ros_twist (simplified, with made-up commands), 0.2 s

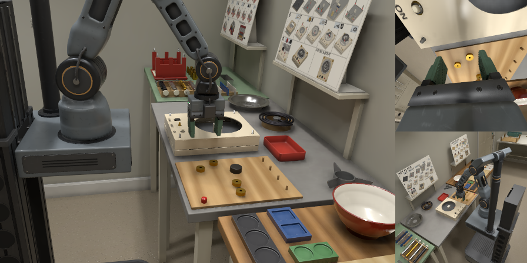R 392 -41 97, 1 1 -100, 100 4 1, 67. Base. Camera 178 -964 501, 19 90 -40, 98 -19 5

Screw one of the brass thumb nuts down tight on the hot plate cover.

twist: {linear: {x: 0.074, y: -0.236, z: -0.001}, angular: {x: 0.00, y: 0.00, z: 0.00}}
gripper: {position: 0.039}
cmd_vel: {linear: {x: 0.000, y: 0.000}, angular: {z: 0.00}}
